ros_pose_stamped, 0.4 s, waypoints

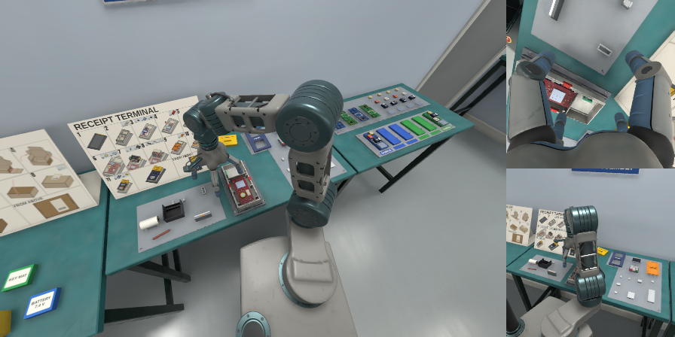R 409 271 75, 0 0 -100, 100 8 0, 155, tips 0 -87 158, 87 0 158, 0 87 158, -87 0 158. Base. Camera 13 159 636, 59 -4 -81, -6 -100 0
pose: {position: {x: 0.4090, y: 0.2712, z: 0.0751}, orientation: {x: 0.677, y: 0.736, z: -0.001, w: 0.000}}
gripper: {position: 0.1552}
thumb: {thumb_x: 0.0000, thumb_y: -0.0871, thumb_z: 0.1577}
index: {index_x: 0.0869, index_y: 0.0000, index_z: 0.1580}
middle: {middle_x: 0.0000, middle_y: 0.0871, middle_z: 0.1579}
ring: {ring_x: -0.0872, ring_y: 0.0000, ring_z: 0.1580}
base: {forward: 0.0000, left: 0.0000, turn_left: 0.000}

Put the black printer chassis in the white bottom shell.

pose: {position: {x: 0.3856, y: 0.3004, z: 0.0754}, orientation: {x: 0.761, y: 0.648, z: -0.001, w: 0.001}}
gripper: {position: 0.1464}
thumb: {thumb_x: 0.0000, thumb_y: -0.0831, thumb_z: 0.1577}
index: {index_x: 0.0821, index_y: 0.0000, index_z: 0.1587}
middle: {middle_x: 0.0000, middle_y: 0.0813, middle_z: 0.1586}
ring: {ring_x: -0.0809, ring_y: 0.0000, ring_z: 0.1585}
